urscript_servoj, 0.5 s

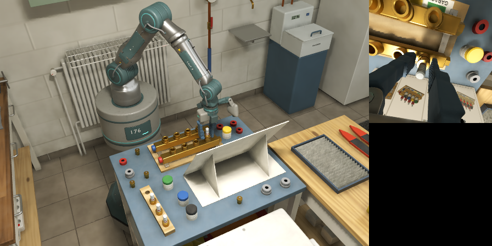R joints -31 33 109 -1 38 36, 477 265 952, 0 -1 -100, 7 100 -1, 34. Torso joints 226. Base. Camera 1512 -313 1973, -72 31 -63, 43 90 -5
servoj([-0.5400, 0.5748, 1.8980, -0.0152, 0.6696, 0.6204])
rq_move(159)
set_torso([0.226])
set_base([0.000, 0.000, 0.0000])

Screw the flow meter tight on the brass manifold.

servoj([-0.5391, 0.5457, 1.9584, -0.0094, 0.6360, -0.5618])
